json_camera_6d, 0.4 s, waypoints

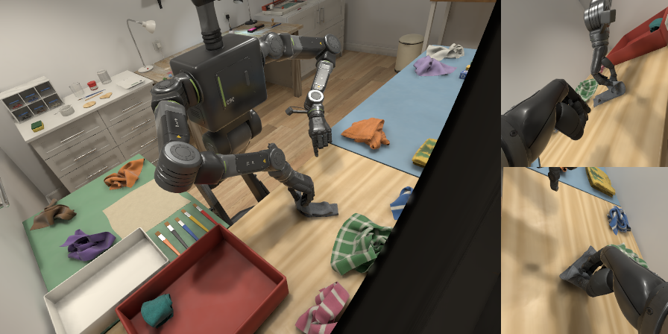R 172 110 1016, 5 76 65, 100 -7 2, 4, tips 16 40 123, 20 58 125, 4 58 125, -13 54 122, -28 55 109. L 252 -51 1089, 13 98 17, 11 -19 98, 0, tips 21 -44 80, 18 -48 125, 6 -44 74, -10 -40 66, -22 -38 60. Base. Camera 1619, -17 -75 -64
{"right": {"position": [0.172, 0.110, 1.016], "rotation": [-0.061, -0.643, 0.763, 0.997, -0.075, 0.017], "gripper": 0.004, "thumb": [0.016, 0.040, 0.123], "index": [0.020, 0.058, 0.125], "middle": [0.004, 0.058, 0.125], "ring": [-0.013, 0.054, 0.122], "little": [-0.028, 0.055, 0.109]}, "left": {"position": [0.252, -0.051, 1.089], "rotation": [-0.986, 0.105, 0.132, 0.111, -0.188, 0.976], "gripper": 0.000, "thumb": [0.021, -0.044, 0.080], "index": [0.018, -0.048, 0.125], "middle": [0.006, -0.044, 0.074], "ring": [-0.010, -0.040, 0.066], "little": [-0.022, -0.038, 0.060]}, "base": [0.000, 0.000, 0.000]}

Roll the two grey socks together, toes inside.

{"right": {"position": [0.181, 0.107, 1.011], "rotation": [0.003, -0.650, 0.760, 0.981, 0.150, 0.124], "gripper": 0.000, "thumb": [0.016, 0.049, 0.119], "index": [0.020, 0.051, 0.122], "middle": [0.004, 0.056, 0.124], "ring": [-0.013, 0.053, 0.122], "little": [-0.028, 0.057, 0.109]}, "left": {"position": [0.251, -0.052, 1.089], "rotation": [-0.986, 0.115, 0.120, 0.097, -0.188, 0.977], "gripper": 0.000, "thumb": [0.021, -0.044, 0.080], "index": [0.018, -0.047, 0.125], "middle": [0.006, -0.044, 0.074], "ring": [-0.010, -0.041, 0.067], "little": [-0.022, -0.038, 0.060]}, "base": [0.000, 0.000, 0.000]}
